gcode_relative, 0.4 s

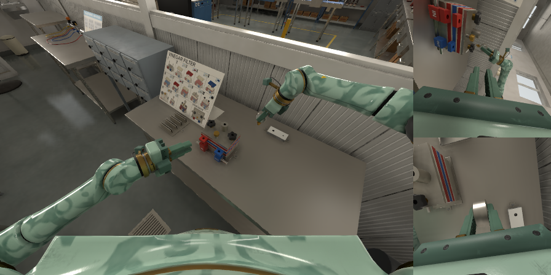R 572 -248 158, 20 24 -95, 77 -64 1, 23. L 374 63 212, 56 -81 -18, 18 -9 98, 13. Base. Head 0 52. Camera 117 0 593, 61 0 -79, 0 -100 0

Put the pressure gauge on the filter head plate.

T1 G91 G1 X-30.9 Y90.4 Z50.9 A0.0 B0.0 C0.0 S0.0
